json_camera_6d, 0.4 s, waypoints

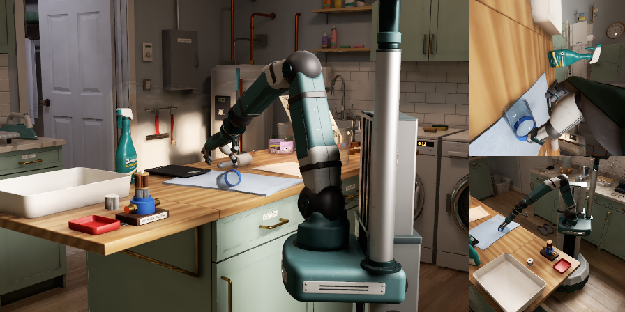R -41 19 2067, 24 68 69, -92 -7 38, 79, tips 16 0 125, 22 94 126, 4 93 125. Base. Camera 425, 0 -99 -15
{"arm": {"position": [-0.041, 0.019, 2.067], "rotation": [-0.305, 0.730, -0.611, -0.922, -0.068, 0.380], "gripper": 0.079, "thumb": [0.016, 0.000, 0.125], "index": [0.022, 0.094, 0.126], "middle": [0.004, 0.093, 0.125]}, "base": [0.000, 0.000, 0.000]}

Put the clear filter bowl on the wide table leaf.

{"arm": {"position": [-0.031, 0.018, 2.080], "rotation": [-0.282, 0.759, -0.586, -0.926, -0.056, 0.373], "gripper": 0.079, "thumb": [0.016, 0.000, 0.125], "index": [0.022, 0.095, 0.126], "middle": [0.004, 0.094, 0.125]}, "base": [0.000, 0.000, 0.000]}
